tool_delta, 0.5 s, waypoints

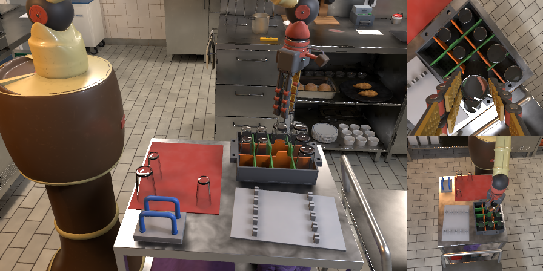R 244 489 918, -1 100 0, 67 1 74, 43. Base. Camera 699, 0 54 84, 100 0 0

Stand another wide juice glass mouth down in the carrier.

R501500522499499501494 B500500500
